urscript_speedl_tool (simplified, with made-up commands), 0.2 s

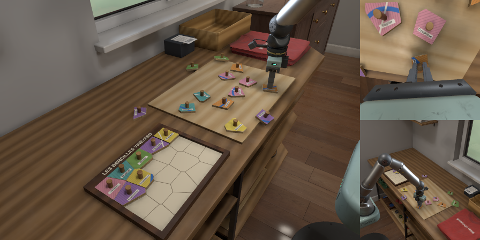R 327 520 914, 0 100 0, 35 0 94, 13. Camera 555, -3 60 80, 100 4 0

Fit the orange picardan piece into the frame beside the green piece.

speedl(in_tool([0.000, -0.001, -0.035, 0.00, 0.00, 0.00]), a=5)
rq_move(254)
